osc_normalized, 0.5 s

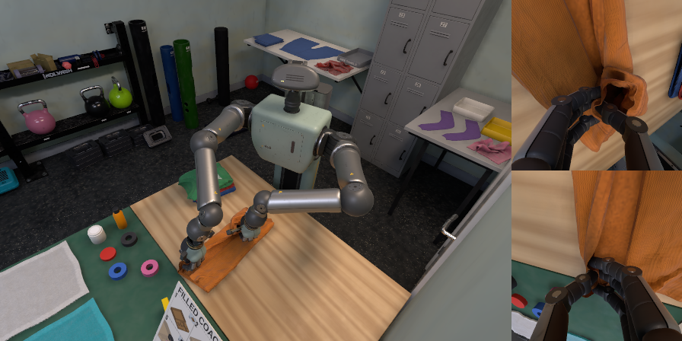R 662 -87 832, 7 -25 -96, 9 97 -25, 0, tips 0 -7 145, 23 -2 144, 0 9 148, -23 -2 144. L 433 22 839, -25 -33 -91, -57 -71 42, 0, tips 0 6 144, 23 1 144, 0 -11 149, -23 2 144. Base. Camera 1054 408 1824, -65 -37 -66, -52 86 3

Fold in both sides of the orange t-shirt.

[0.016, 0.096, 0.003, -0.058, 0.002, -0.030, 1.00, 0.000, 0.000, 0.000, 0.000, 0.000, 0.000, 0.000, 0.000, 0.000, 0.000, 0.000, 0.000, 0.000, 0.000, 0.000, 0.000, 0.000, 0.000, 1.00, 0.000, 0.000, 0.000, 0.000, 0.000, 0.000, 0.000, 0.000, 0.000, 0.000, 0.000, 0.000, 0.000, 0.000, 0.000]
